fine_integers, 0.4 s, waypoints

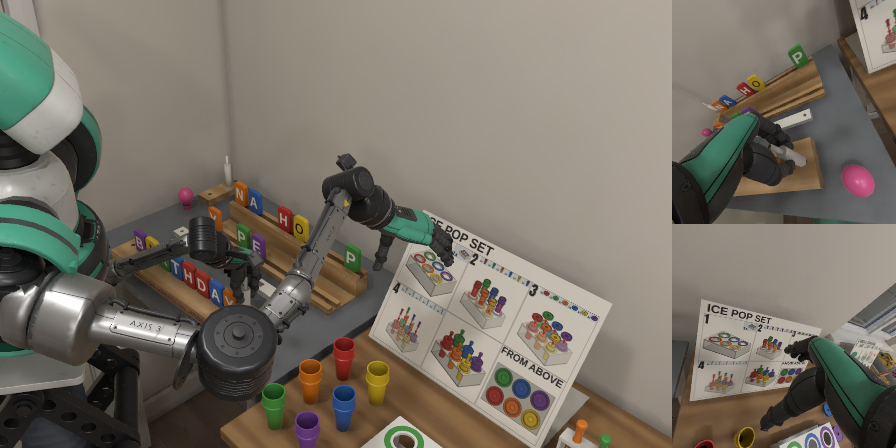R 622 -52 309, 13 11 -99, 99 -4 12, 96, tips 15 -12 123, 21 106 124, 4 106 125, -13 107 122, -28 104 102. L 349 155 116, -1 -1 -100, -64 -77 1, 11, tips 14 -32 124, 24 -59 126, 6 -57 125, -10 -43 56, -22 -41 51. Base. Camera 243 -942 993, 22 81 -54, 97 -25 2
62194,-5186,30941,22481,21666,2625,9600,1496,-1202,12307,2111,10564,12424,395,10633,12533,-1254,10668,12163,-2815,10435,10223,34923,15450,11577,29443,-10690,-73,1121,1443,-3171,12411,2412,-5859,12559,581,-5725,12461,-995,-4275,5572,-2174,-4140,5118,0,0,0

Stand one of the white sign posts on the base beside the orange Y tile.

62216,-5245,30922,22513,21714,2539,9600,1492,-1200,12307,2112,10562,12425,393,10631,12533,-1256,10666,12164,-2816,10434,10224,34872,15954,10922,29824,-10791,231,0,1749,-4735,11919,2118,-4677,12094,579,-5398,12331,-1017,-4218,5597,-2115,-4064,5145,-2,-7,0
